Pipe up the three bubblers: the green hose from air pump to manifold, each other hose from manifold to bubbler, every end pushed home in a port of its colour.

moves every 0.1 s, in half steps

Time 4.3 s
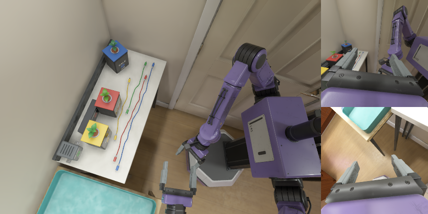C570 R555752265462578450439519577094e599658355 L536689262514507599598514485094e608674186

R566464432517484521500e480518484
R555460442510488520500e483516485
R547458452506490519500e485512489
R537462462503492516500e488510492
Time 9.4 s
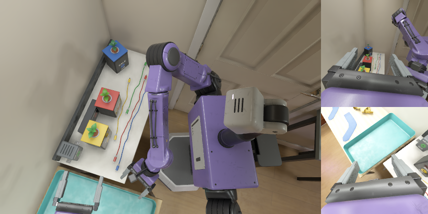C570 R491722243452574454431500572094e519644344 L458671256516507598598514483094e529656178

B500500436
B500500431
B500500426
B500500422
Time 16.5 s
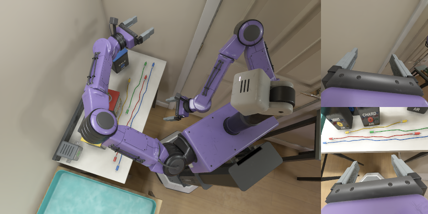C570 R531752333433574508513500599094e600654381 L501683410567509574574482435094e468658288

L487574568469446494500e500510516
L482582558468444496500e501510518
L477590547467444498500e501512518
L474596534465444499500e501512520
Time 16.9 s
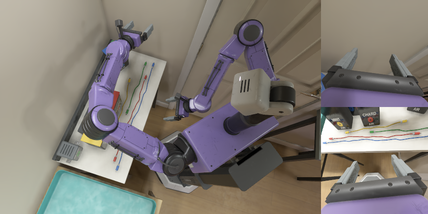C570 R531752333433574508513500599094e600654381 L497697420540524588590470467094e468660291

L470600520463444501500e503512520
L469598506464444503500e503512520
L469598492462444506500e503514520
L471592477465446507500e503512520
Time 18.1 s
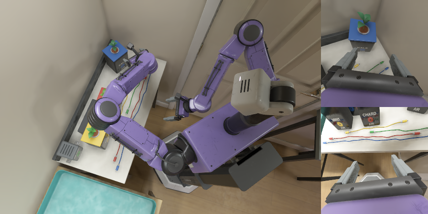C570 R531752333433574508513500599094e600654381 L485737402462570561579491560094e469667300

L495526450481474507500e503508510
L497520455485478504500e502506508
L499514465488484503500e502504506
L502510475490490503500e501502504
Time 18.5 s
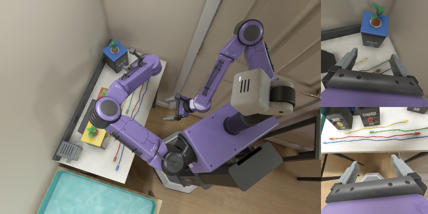C570 R531752333433574508513501599094e600654381 L485740395454574549571498570094e470668302

L500506484494494502500
hold
hold
hold
L494520508500498500494
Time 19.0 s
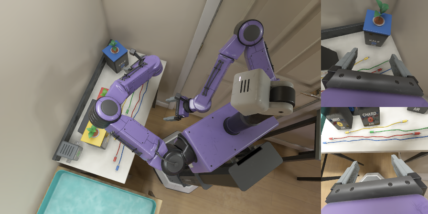C570 R531752333433574508513501599094e600654381 L485741393452574547570500571094e470668302

L486544516500500500486
L476570525500500500500
L468586529500500500491
L467592531
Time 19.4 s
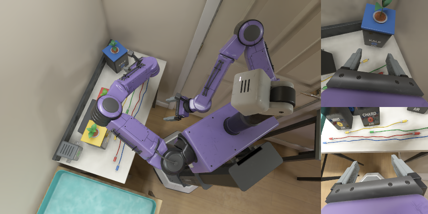C570 R531752333433574508513500599094e600654381 L481751397452575546570500572071e470674306

L465596532500500500491
L467594531
L469592531501500502496
L472578528
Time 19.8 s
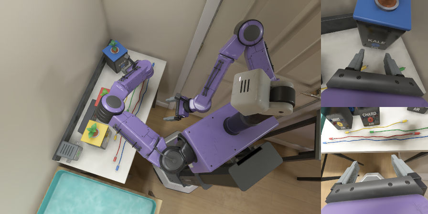C570 R531752333433574508513500599094e600654381 L475768403452575546569500572058e471685311

L479560522
L488534511
hold
L500502500
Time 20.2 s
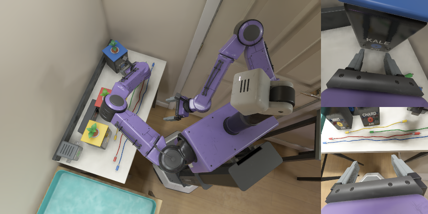C570 R531752333433574508513500599094e600654381 L472776406451574546569501572058e473691314

hold
hold
L494500508
L487500514501500498500
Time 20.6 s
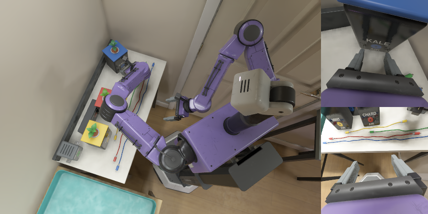C570 R531752333433574508513501599094e600654381 L472776406451574546569501572058e473691314

L486500516
L488500518501498498500
L492500519500490500500
L497500521500484500500
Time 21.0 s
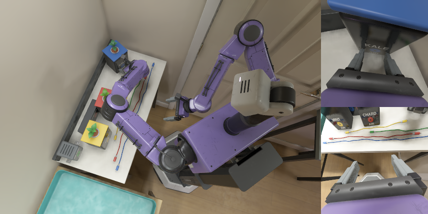C570 R531752333433574508513500599094e600654381 L471776409451575545567499574058e474693315

L494498526501480502500
L493500529501478502500
L493500527501476502500
L493500527500476500500
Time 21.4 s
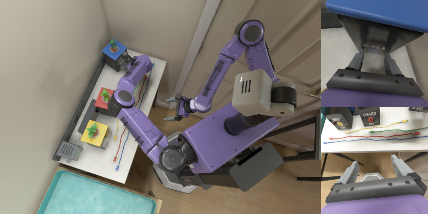C570 R532752333433574508513500599094e600654381 L471775412446575540559500581058e479694320

L498502501500500500500
hold
hold
L499500502
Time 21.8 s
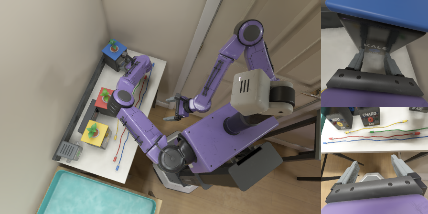C570 R531752333433574508513500599094e600654381 L471776412446575539559500581058e479694320

hold
hold
L497500503
L496500507500498500500
L495500512501496502500
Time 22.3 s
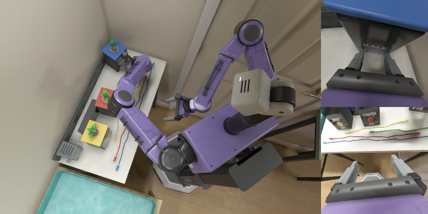C570 R531752333433574508513500599094e600654381 L471776413446575539559500581058e479694321

L493500514501490502500
L494500516501488502500
L494500516500486500500
L494500516500486500500
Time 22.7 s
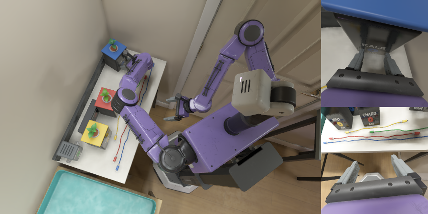C570 R531752333433574508513500599094e600654381 L471776415444574536554500584058e483696323

L492502517502486499500
L494502516502486499500
L494502516501486502500
L493500514501486502500
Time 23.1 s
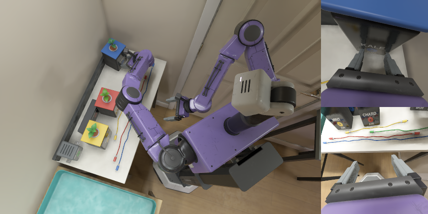C570 R531752333433574508513500599094e600654381 L471776417441575532548500588058e487698327

L493502514500486500500
L493500514500486500500
L493500514500486500500
L493500514501486502500
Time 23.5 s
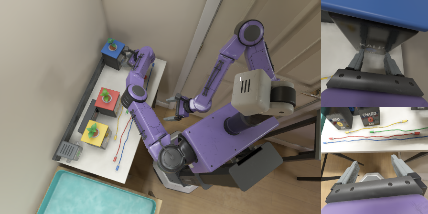C570 R531752333433574508513500599094e600654381 L471776420439575527540500591058e492700330

L493502514501486502500
L493502514500486500500
L493500514502486499500
L494500510502488499500
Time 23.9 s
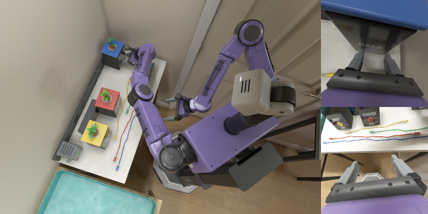C570 R531752333433574508513500599094e600654381 L471776422437575522533500594058e499704332

hold
L504500499
L516498492
L530488488
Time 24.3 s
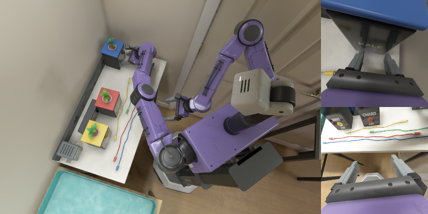C570 R531752333433574508513501599094e600654381 L472776422436574520530500595058e500704333

L536472488
L532460489
L527460491
L515472494
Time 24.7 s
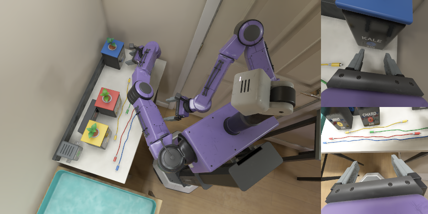C570 R531752333433574508513501599094e600654381 L478770420436574521530499595058e498698333

L508486498
hold
hold
L500498500
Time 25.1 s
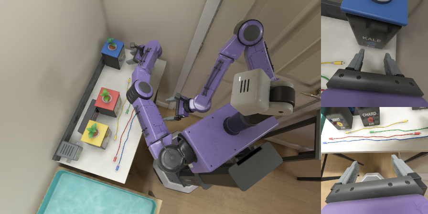C570 R531752333433574508513501599094e600654381 L478768420436574520530500595058e498697333

L500498500500500500485
R506514500 L500498484501500502500
R513536503500502500500 L502496460502500506471
R526568506500504500500 L504494429503498510500
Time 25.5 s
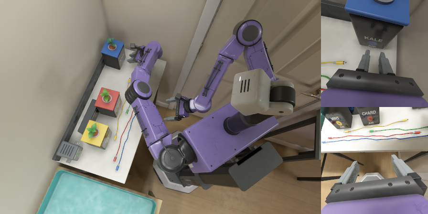C570 R532754334433574509513500599094e599655381 L479768418435573521530500595017e495695331

R535596507500506500500 L507492399504498514483
R543614507500508500500e439582504 L509490378504498515500
R546620509500508500500e437592498 L511490367504498515500
R548620508500508500500e443596494 L510490363504496515500
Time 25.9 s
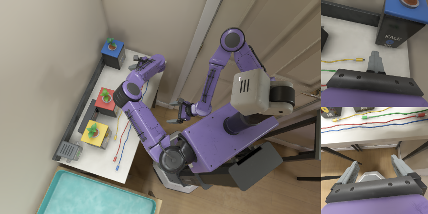C570 R539773335434574511517501598094e589669383 L480766399429567523530499595000e485684324

R546618509500506500500e450600492 L510490363503496518500
R541602506500506500500 L506492364503496518500
R533580506e481578499 L500494364503496518500
R521550503e498556507 L487500365505496517500
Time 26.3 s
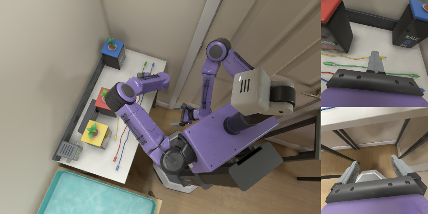C570 R546791336434574513521501598094e582686382 L482765375423559523529500596000e481675318

R511524501 L475504366505496517500
L468510368505496517500
L462514369503496518500
R500500500 L458514372503496520500
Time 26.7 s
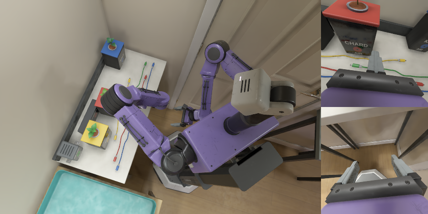C570 R547795337434574514521501598094e582689383 L477766352417550524527499596000e478671315

L458516370503496520500
L460518378505496517500
L465522391504498515500
L473530420503498512500
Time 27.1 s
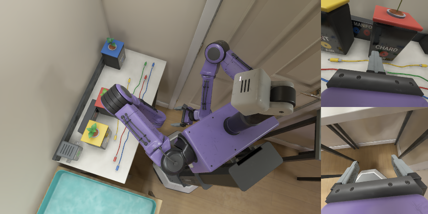C570 R547795337434574514521501598094e582689383 L470769330412540524526500597000e478673316

L486542454
L495538483
L499524496
hold
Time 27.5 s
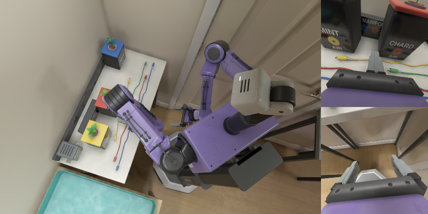C570 R547795337434574514521501598094e582689383 L468775325410537524525500597000e479680319

hold
hold
L481504505e494494493
L459506511e485490483
